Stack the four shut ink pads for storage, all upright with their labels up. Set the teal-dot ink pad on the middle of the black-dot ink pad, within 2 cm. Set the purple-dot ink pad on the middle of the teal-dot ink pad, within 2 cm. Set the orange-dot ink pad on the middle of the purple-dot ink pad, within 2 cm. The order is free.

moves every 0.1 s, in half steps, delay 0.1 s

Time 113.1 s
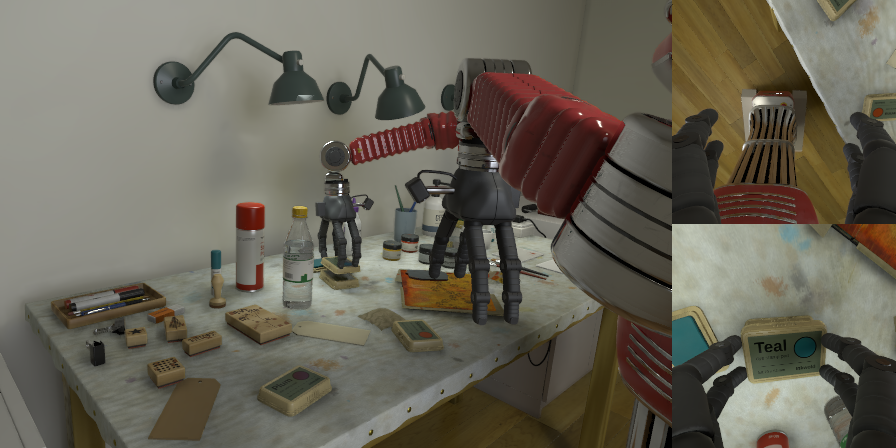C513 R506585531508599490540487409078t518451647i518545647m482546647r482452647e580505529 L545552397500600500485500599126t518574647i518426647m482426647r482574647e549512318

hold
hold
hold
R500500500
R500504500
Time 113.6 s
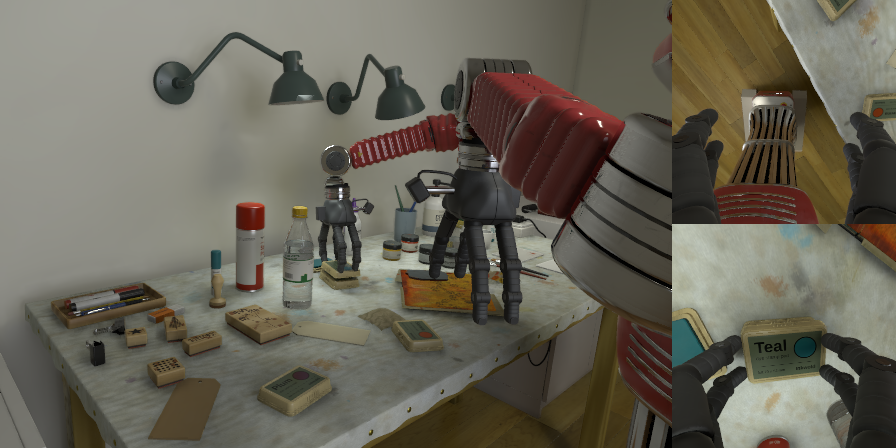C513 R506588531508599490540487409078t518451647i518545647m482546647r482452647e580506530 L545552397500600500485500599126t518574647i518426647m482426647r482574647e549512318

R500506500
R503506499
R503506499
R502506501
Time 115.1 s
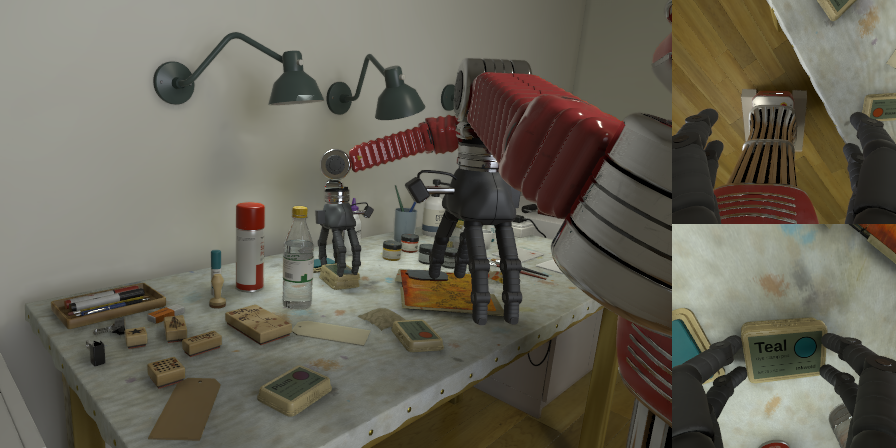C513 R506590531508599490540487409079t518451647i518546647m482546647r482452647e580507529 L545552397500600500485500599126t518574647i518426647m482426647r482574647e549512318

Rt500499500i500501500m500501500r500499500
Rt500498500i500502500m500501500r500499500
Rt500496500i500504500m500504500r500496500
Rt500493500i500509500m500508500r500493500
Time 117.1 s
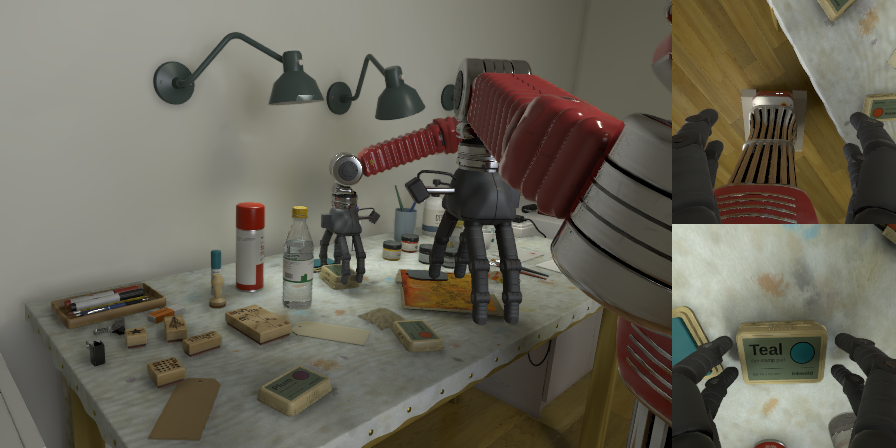C513 R507591529500600500542500409102t518441646i518559646m482559647r482441647e585506531 L545552397500600500485500599126t518574647i518426647m482426647r482574647e549512318

hold
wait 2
Rt500503500i500497500m500499500r500501500
Rt500507500i500494500m500496500r500505500
Rt500510500i500491500m500492499r500508499
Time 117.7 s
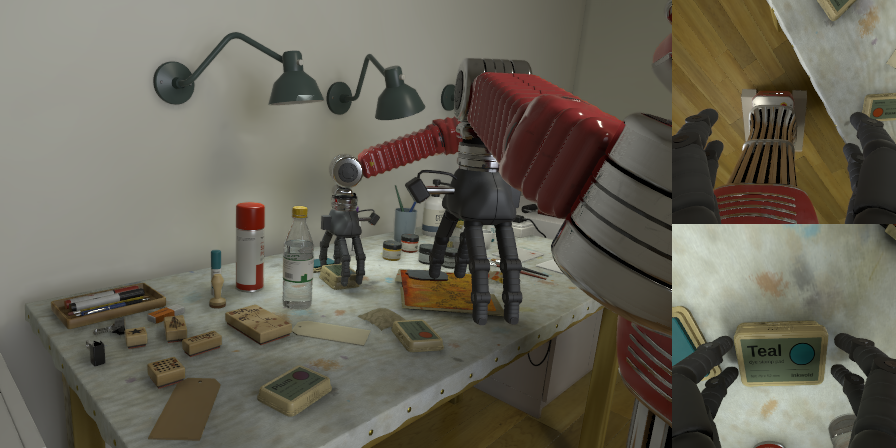C513 R507592529500600500542500409099t518443646i518558646m482559647r482442647e585506531 L545552397500600500485500599126t518574647i518426647m482426647r482574647e549512318

Rt500510500i500494500m500490500r500510500
Rt500504500i500499500m500496500r500504500
Rt500498501i500493501m500495501r500505501
Rt500504501i500482500m500485500r500514500
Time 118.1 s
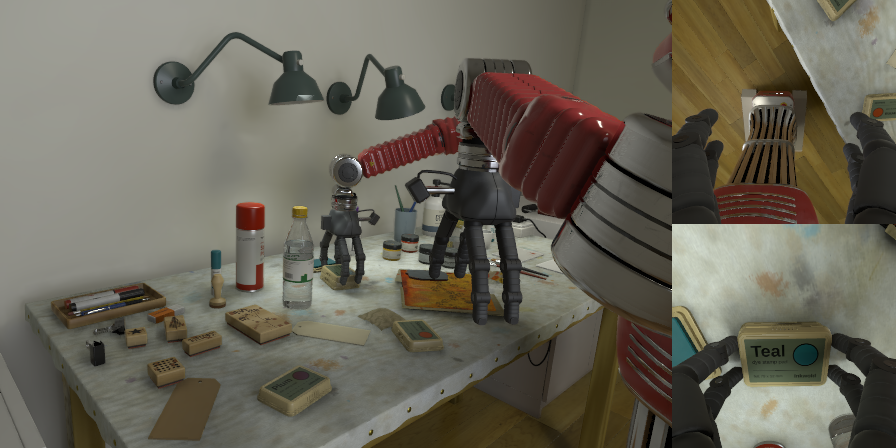C513 R507592529500600500542500409089t518449646i518554646m482553647r482448646e585506531 L545552397500600500485500599126t518574647i518426647m482426647r482574647e549512318

Rt500513500i500473499m500475499r500524499
R502498501t500516499i500474498m500475498r500528498
Rt500516500m500477499
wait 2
R501484503500498500500
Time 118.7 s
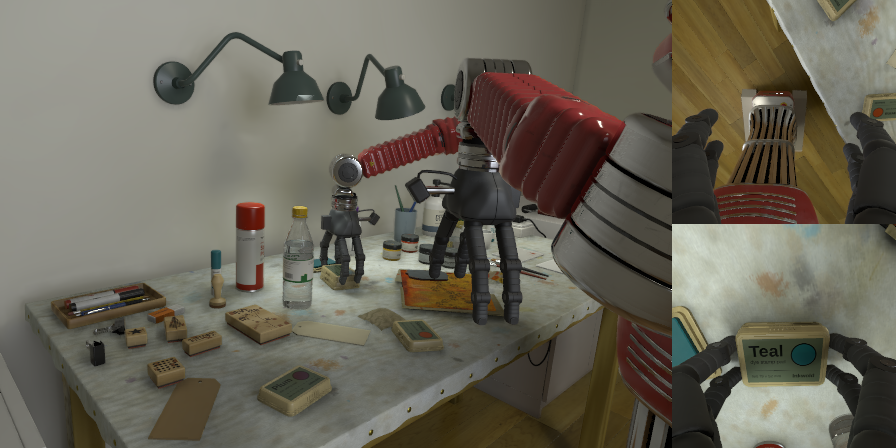C513 R507592529500600500542500409086t518448647i518550647m482550647r482448647e585506531 L545552397500600500485500599126t518574647i518426647m482426647r482574647e549512318

R499472506500494500500
R497474510500482500500
R496484511500472500500
R496492514500466500500
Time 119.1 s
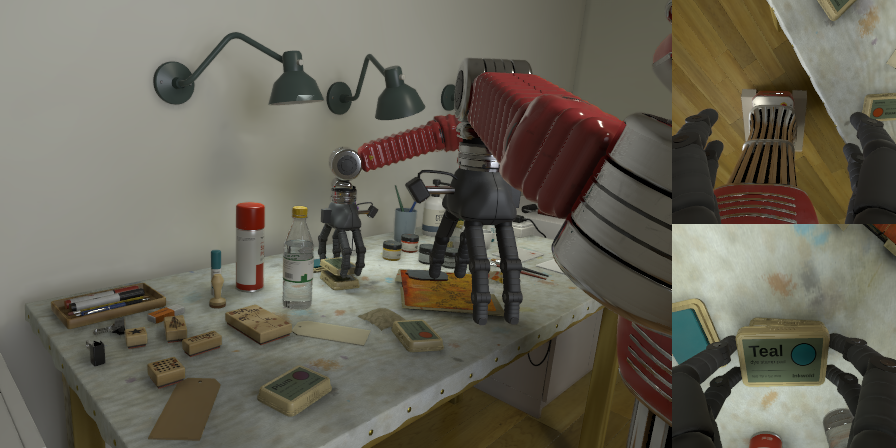C513 R507589530500600500547500412086t518448647i518550647m482550647r482448647e585505531 L545552397500600500485500599126t518574647i518426647m482426647r482574647e549512318

R496494514500464500500
R495494513500462500500
R495496513500462500500
R495498513502462501500
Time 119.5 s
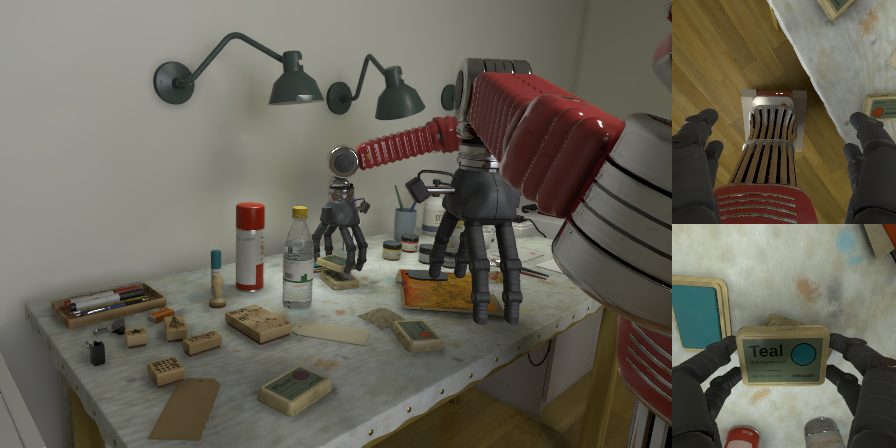C513 R505588534500600500572499430086t518448647i518550647m482550647r482448647e585507531 L545552397500600500485500599126t518574647i518426647m482426647r482574647e549512318

R497498512502464501500
R496498514500462500500
R496498514500464500500
R496498514500464500500
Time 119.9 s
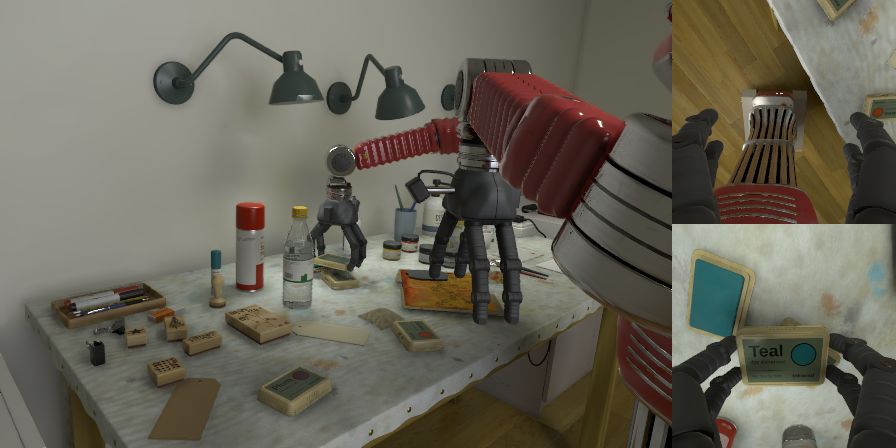C513 R504588537500600500588500453086t518448647i518550647m482550647r482448647e584508532 L545552397500600500485500599126t518574647i518426647m482426647r482574647e549512318

R495496513499464502500
R495498513499462502500
R495498513500462500500
R495496513500462500500
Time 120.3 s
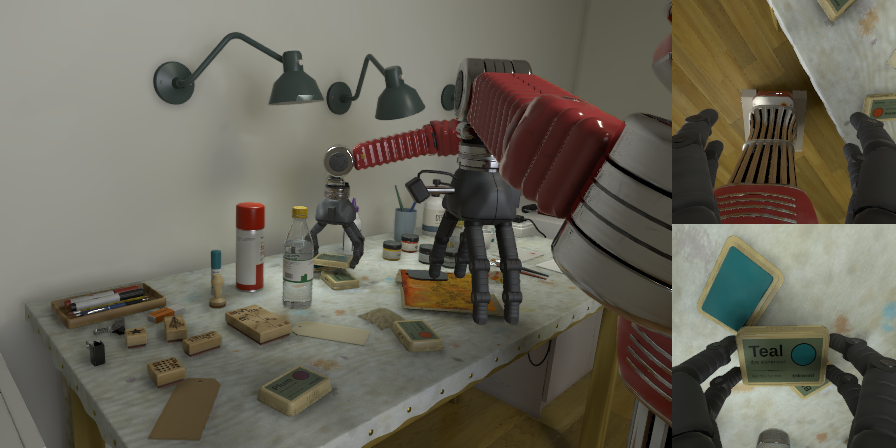C513 R503588539500600500597500476086t518448647i518550647m482550647r482448647e583510532 L545552397500600500485500599126t518574647i518426647m482426647r482574647e549512318

R495498513502462501500
R496498514502464501500
R496498514500464500500
R495496513500462500500
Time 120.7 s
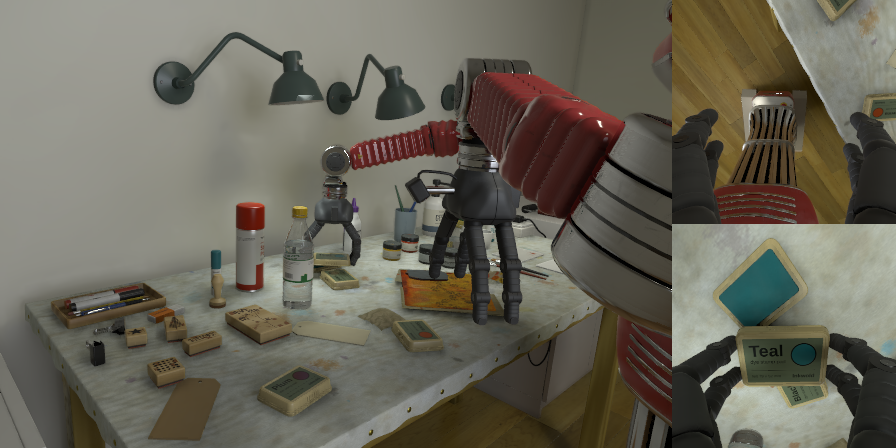C513 R502588542500600500600500507086t518448647i518550647m482550647r482448647e581510531 L545552397500600500485500599126t518574647i518426647m482426647r482574647e549512318

R495498513500462500500
R496498514500462500500
R497498512500464500500
R496498511500464500500
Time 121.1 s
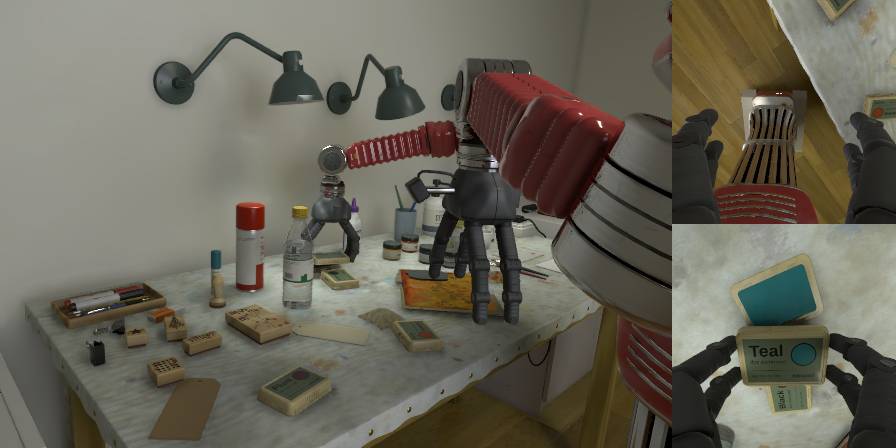C513 R500588545500600500594500535086t518448647i518550647m482550647r482448647e579511530 L545552397500600500485500599126t518574647i518426647m482426647r482574647e549512318

R495498513500466500500
R496498511500468500500
R498496511500474500500
R497496510499482502500
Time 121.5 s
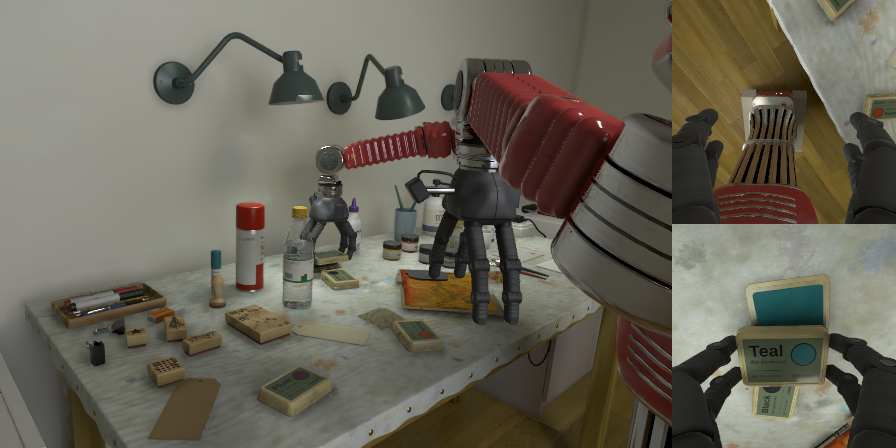C513 R499588548501600500582499557086t518448647i518550647m482550647r482448647e577511530 L545552397500600500485500599126t518574647i518426647m482426647r482574647e549512318

R497496510501488503500
R499498506
hold
hold
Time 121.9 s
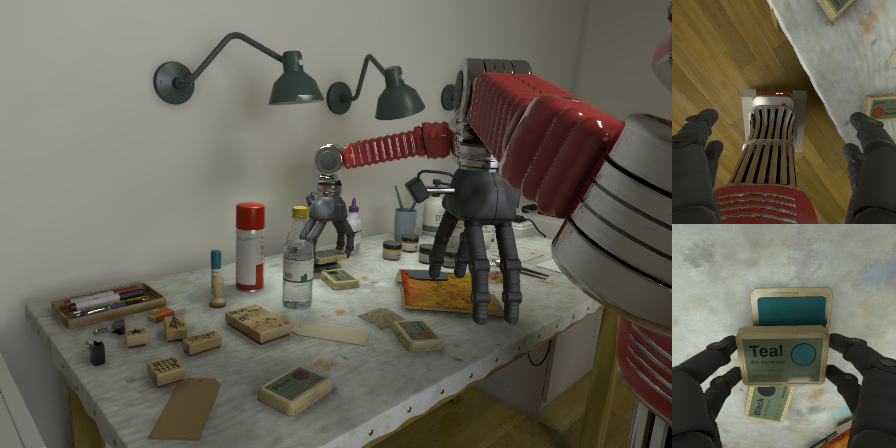C513 R498588549500600500578500563086t518448647i518550647m482550647r482448647e576512529 L545552397500600500485500599126t518574647i518426647m482426647r482574647e549512318

R495502516
R489506531
R485512538
R487516534500500500500
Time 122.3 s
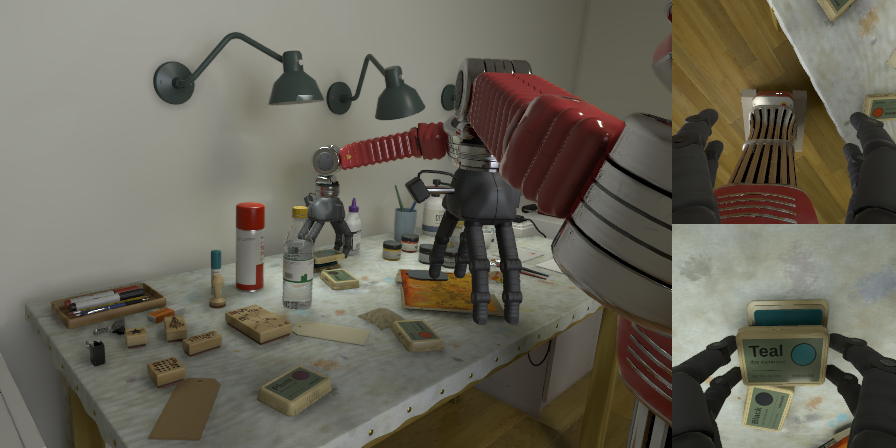C513 R497589552500600500578500563086t518448647i518550647m482550647r482448647e574513528 L545552397500600500485500599126t518574647i518426647m482426647r482574647e549512318

R493516524
R498514511
R501508503
hold
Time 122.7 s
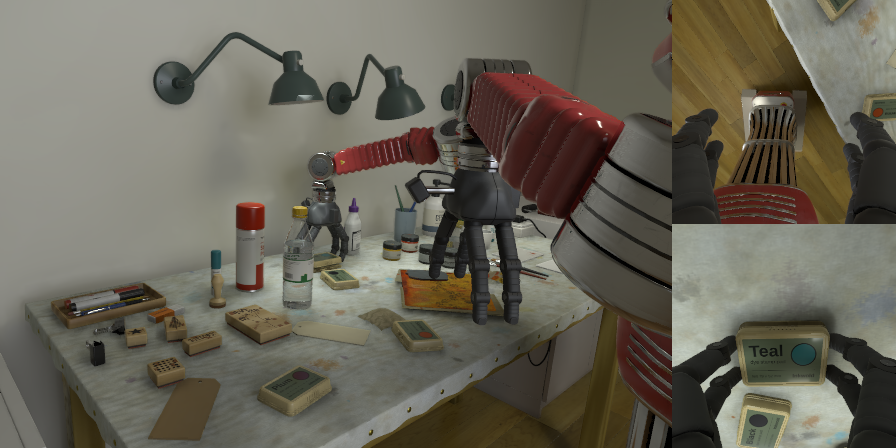C513 R495594558500600500578500563086t518448647i518550647m482550647r482448647e568515526 L545552397500600500485500599126t518574647i518426647m482426647r482574647e549512318

hold
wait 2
R500498500
R500500500
R500500500
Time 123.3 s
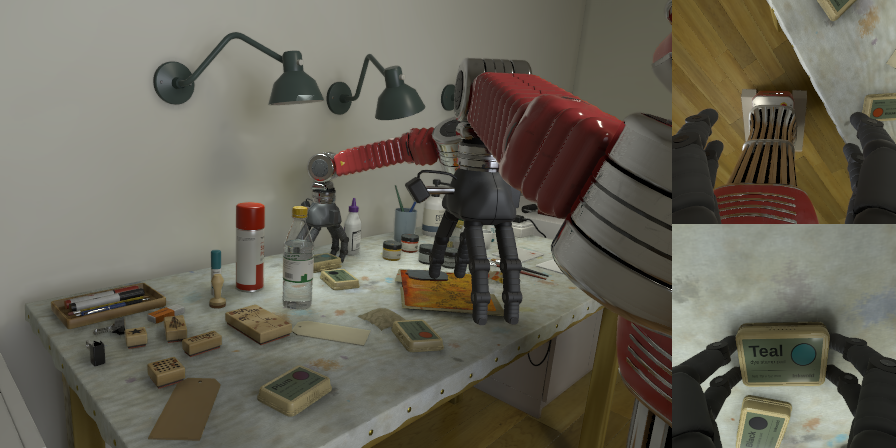C513 R495594558500600500578500563086t518448647i518550647m482550647r482448647e568516526 L545552397500600500485500599126t518574647i518426647m482426647r482574647e549512318

R501502498
R501502498
R502504501
R502502501
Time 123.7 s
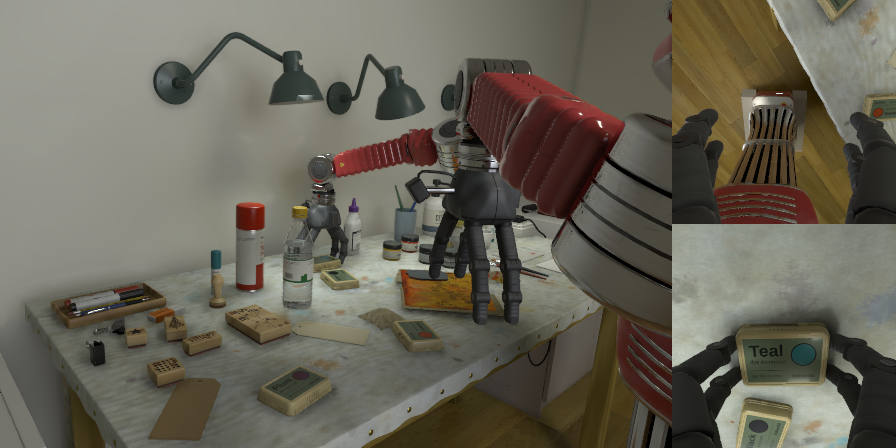C513 R495595557500600500578500563086t518448647i518550647m482550647r482448647e568516525 L545552397500600500485500599126t518574647i518426647m482426647r482574647e549512318

R502502501
R502506501
R502498501
hold
hold
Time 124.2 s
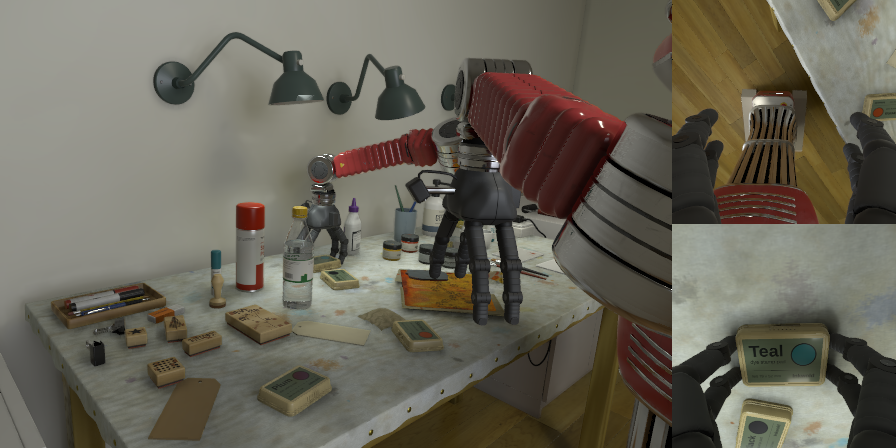C513 R495595558500600500578500563086t518448647i518550647m482550647r482448647e568516525 L545552397500600500485500599126t518574647i518426647m482426647r482574647e549512318

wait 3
R503502499
R503504499
R502506501
R502508501
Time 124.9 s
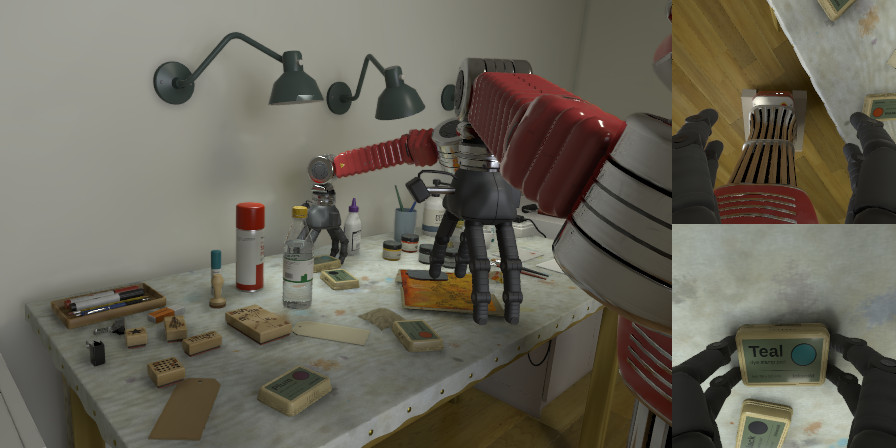C513 R495596558500600500578500563086t518448647i518550647m482550647r482448647e568516525 L545552397500600500485500599126t518574647i518426647m482426647r482574647e549512318

hold
R502508501
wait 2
R503512499
R503514499
R502516501
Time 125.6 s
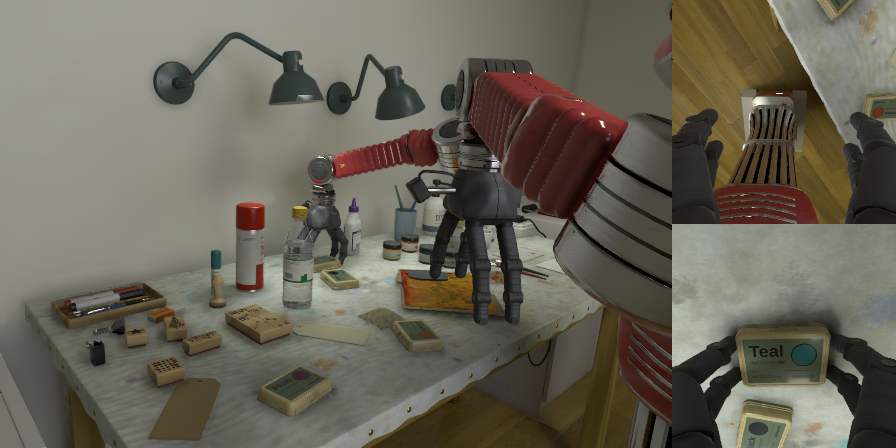C513 R495596557499600500578500563086t518448647i518550647m482550647r482448646e568516525 L545552397500600500485500599126t518574647i518426647m482426647r482574647e549512318

R502518501
hold
Rt500514500i500474498m500475498
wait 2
R503508502
R503500502
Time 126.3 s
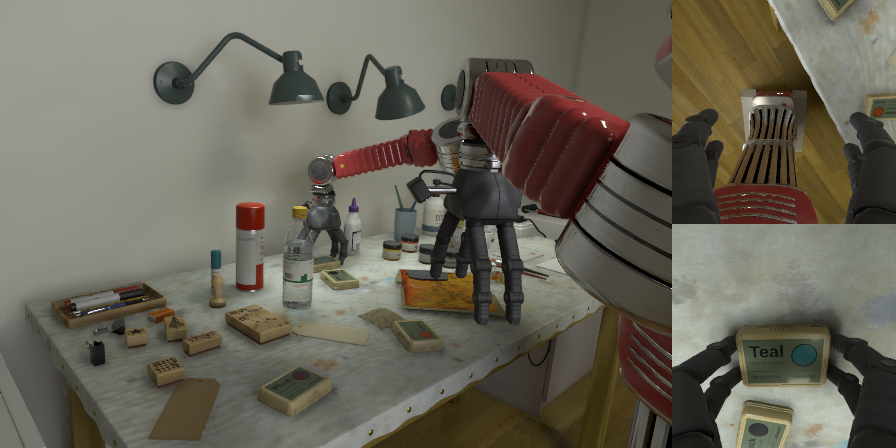C513 R495596557499600500578500563086t518449647i518551646m482550646r482449646e567517525 L545552397500600500485500599126t518574647i518426647m482426647r482574647e549512318

R502488501
R503474499
R506454497
R512444495
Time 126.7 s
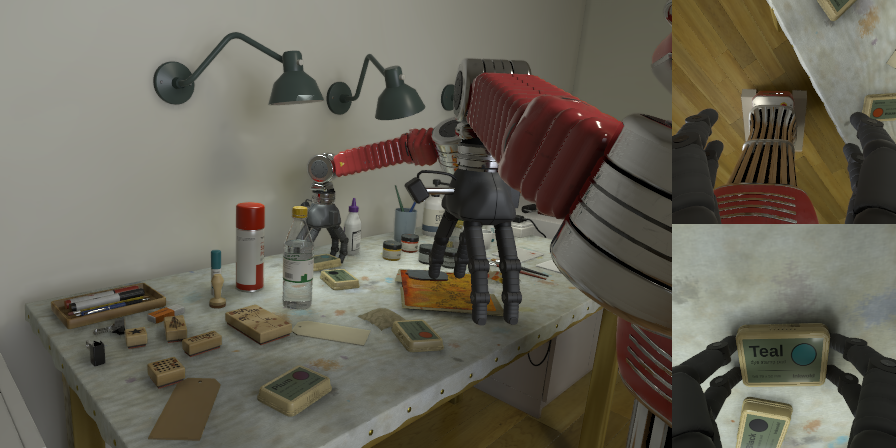C513 R495595558500600500578500563086t518448647i518550646m482550646r482449646e568515525 L545552397500600500485500599126t518574647i518426647m482426647r482574647e549512318

R523454492
R532468489
R531484490
R523492492
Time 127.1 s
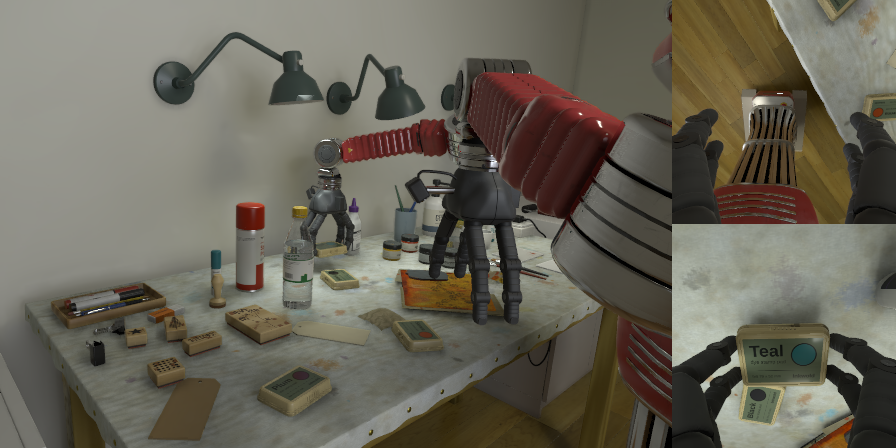C513 R499585556500600500578500563086t518448647i518550646m482550646r482449646e575511529 L545552397500600500485500599126t518574647i518426647m482426647r482574647e549512318

R512496495
hold
hold
R502498492498506499500
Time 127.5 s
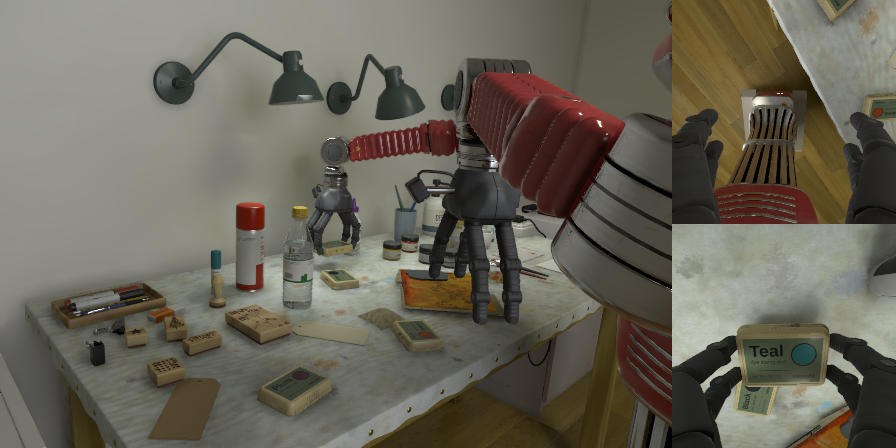C513 R502584555500600500578500563086t518448647i518550646m482550646r482449646e579511531 L545552397500600500485500599126t518574647i518426647m482426647r482574647e549512318

R504498486500512500500
R505498484500522500500
R505498487500530500500
R505500484500534500500
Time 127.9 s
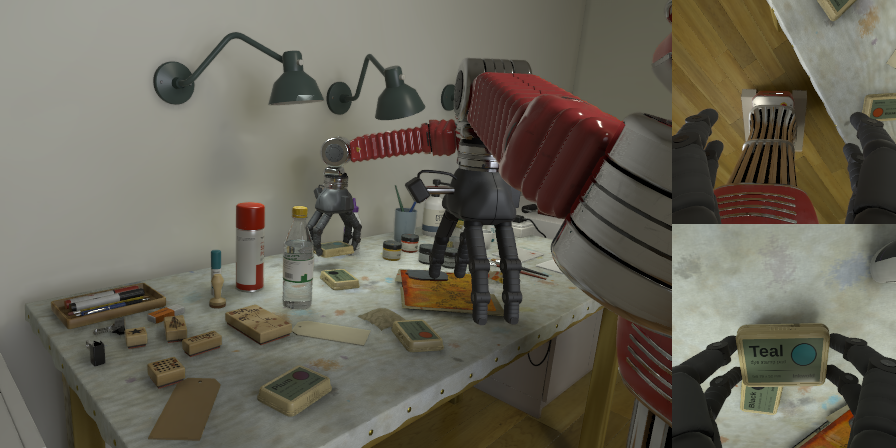C513 R502584552500600500583500555086t518448647i518550646m482550646r482449646e580511531 L545552397500600500485500599126t518574647i518426647m482426647r482574647e549512318

R505498484500536500500
R505498484500538500500
R505498484500538500500e507502504
R506498482500538500500
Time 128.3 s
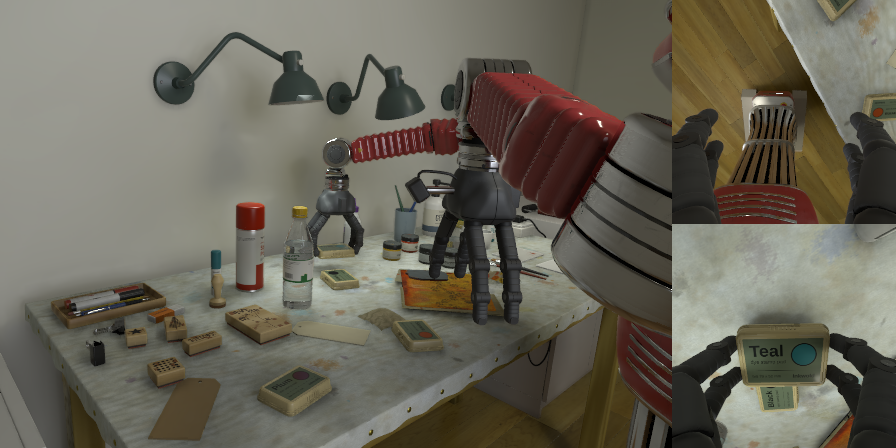C513 R503585550500600500594500535086t518448647i518550646m482550646r482449646e581510531 L545552397500600500485500599126t518574647i518426647m482426647r482574647e549512318

R505498484500538500500
R505498484500536500500
R506498482500536500500
R506498482500536500500
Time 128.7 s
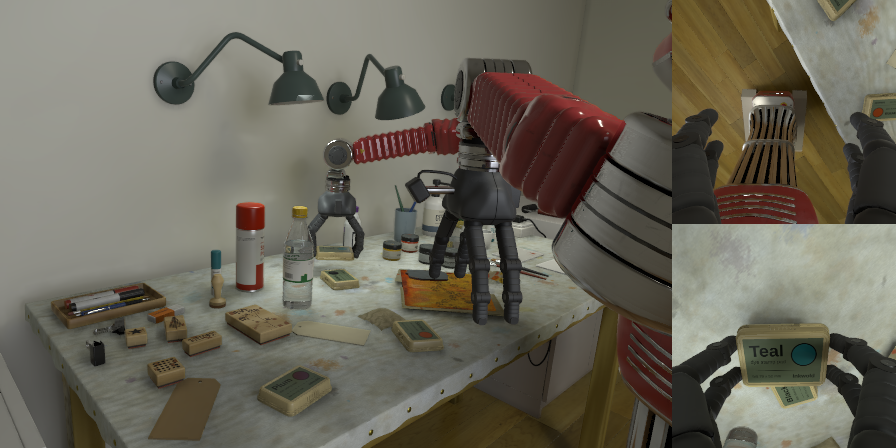C513 R503585546500600500600500504086t518448647i518550646m482550646r482449646e583510532 L545552397500600500485500599126t518574647i518426647m482426647r482574647e549512318

R505498484500536500500
R505498484497538501500
R505500484497538501500
R505500484500536500500
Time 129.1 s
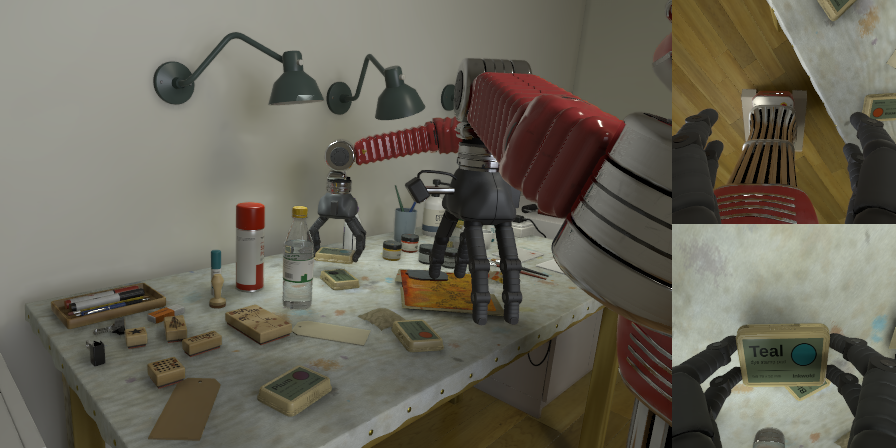C513 R504585542500600500598500480086t518448647i518550646m482550646r482449646e584509532 L545552397500600500485500599126t518574647i518426647m482426647r482574647e549512318

R505498484501538498500
R505498484500538500500
R505498484499536502500
R506500485500536500500
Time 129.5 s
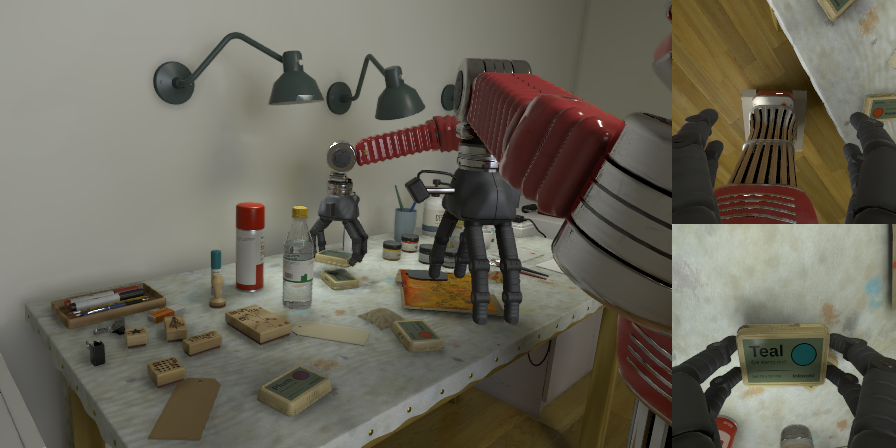C513 R505586539501600500588499453086t518448647i518550646m482550646r482449646e584507531 L545552397500600500485500599126t518574647i518426647m482426647r482574647e549512318

R505500484500538500500
R505500484500538500500
R505500484500536500500e503496499
R505500484500534500500
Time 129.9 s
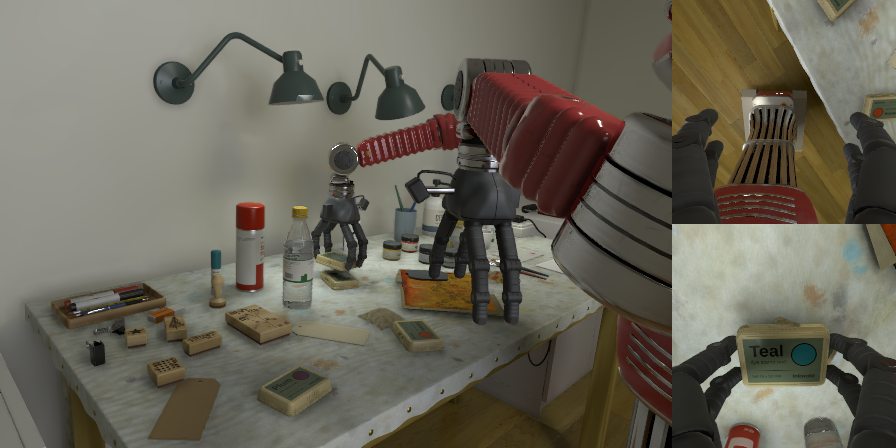C513 R505586535500600500572500430086t518448647i518550646m482550646r482449646e585505531 L545552397500600500485500599126t518574647i518426647m482426647r482574647e549512318

R506500485500534500500
R505500487500530500500
R504502486500526500500
R505508484500518500500
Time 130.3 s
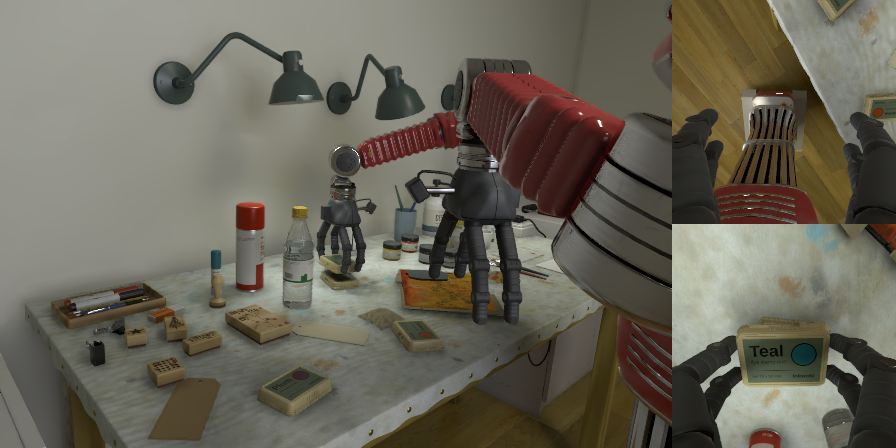C513 R506587532500600500549500413086t518448647i518550646m482550646r482449646e585504531 L545552397500600500485500599126t518574647i518426647m482426647r482574647e549512318

R506514482500510500500
R504516489
R502516497499502502500
R503510499
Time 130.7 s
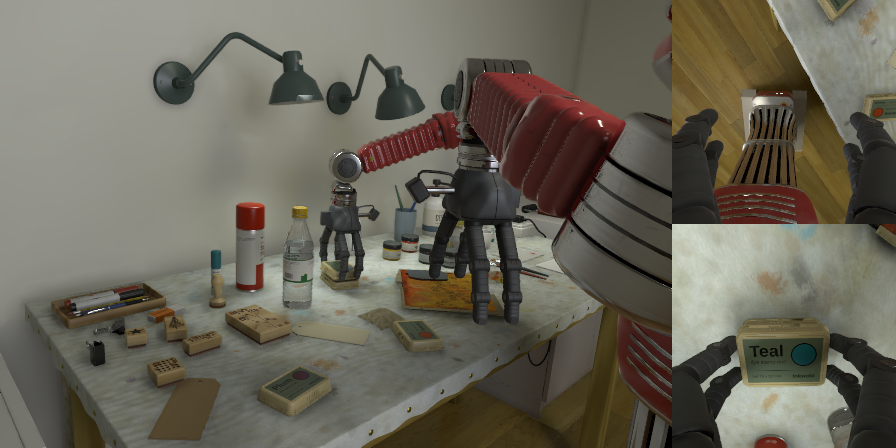C513 R507590529500600500541500409086t518448647i518550646m482550646r482449646e584503530 L545552397500600500485500599126t518574647i518426647m482426647r482574647e549512318

R503502499
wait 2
R503500499t500507500i500487500m500487500r500514500
Rt501500500i500500501m500500501r500500501
R502498501t500499500i500501500m500501500r500499500
hold
Rt500499500i500501500m500501500
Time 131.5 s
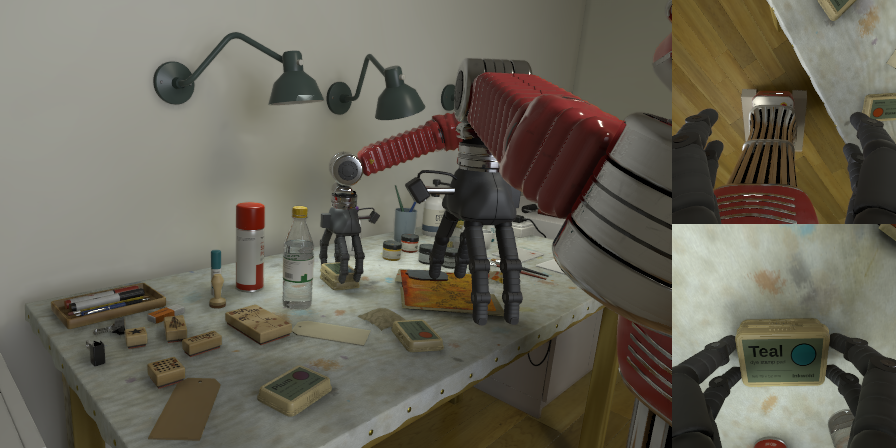C513 R507591528499600500540500409088t519447647i518552647m482551647r482447647e584504530 L545552397500600500485500599126t518574647i518426647m482426647r482574647e549512318

Rt500499500r500499500
Rt500495500i500505500m500505500r500496500
Rt500494500i500506500m500507500r500492500
Rt500496500m500505500r500495500
Rr500498500
R501494498t500501500r500501500
